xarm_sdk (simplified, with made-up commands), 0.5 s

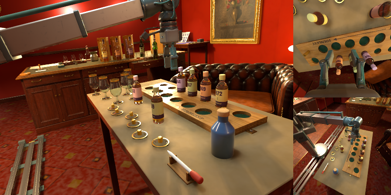R 442 -732 185, 0 0 -100, 89 46 0, 52. Base. Camera -310 -791 309, 93 21 -31, 19 -98 -9
arm.set_servo_cartesian([442.2, -731.9, 185.0, 179.9, 0.2, 117.3])
arm.set_gripper_position(456)
base.move(0.0, 0.0, 0.0)

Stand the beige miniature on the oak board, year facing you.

arm.set_servo_cartesian([329.1, -673.5, 167.5, 180.0, -0.1, 112.2])
base.move(0.1, 0.1, 0.0)
